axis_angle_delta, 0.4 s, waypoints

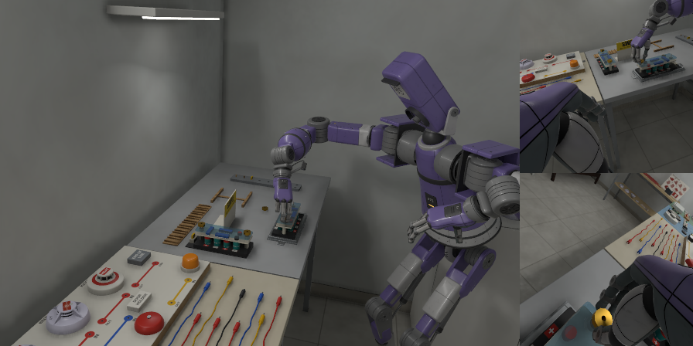R 520 -208 910, -1 -1 -100, 43 90 -2, 17, tips 14 30 124, 24 62 126, 6 62 125, -11 43 56. L 361 297 1062, -27 -32 -91, -76 64 0, 96, tips 15 12 123, 21 -106 124, 4 -106 125, -13 -107 122. Base. Camera 1234 985 1582, -42 -84 -35, -90 43 5

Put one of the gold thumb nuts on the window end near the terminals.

right position: -0.1 0.1 -0.1; rotation: 0.00 0.00 -1.00 37.5; gripper: 0.2; thumb: 0.4 1.4 -0.4; index: -0.2 -0.9 -0.3; middle: 0.0 -0.5 -0.2; ring: 0.0 0.0 0.0
left position: 0.0 0.0 0.0
base: 0.0 0.0 0.0
